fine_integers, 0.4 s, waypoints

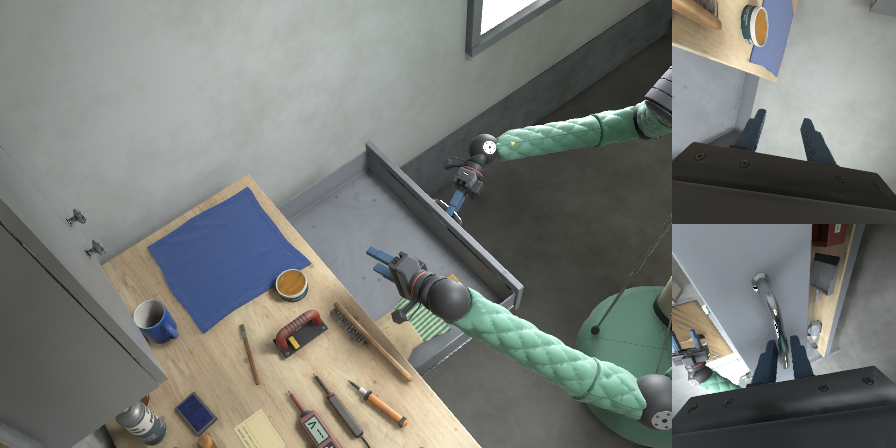R 443 -573 797, 88 33 -33, -32 -10 -94, 19. L 780 -448 1069, 21 -95 -24, 5 -24 97, 50. Camera 1169 212 2376, -24 -51 -83, -81 58 -12
44348,-57308,79700,-16298,11495,-7909,1908,78046,-44819,106918,18100,1947,1509,4970

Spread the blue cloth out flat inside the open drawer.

43481,-57439,79861,-16572,11375,-7978,4424,77871,-44799,106973,18100,1943,1512,4970
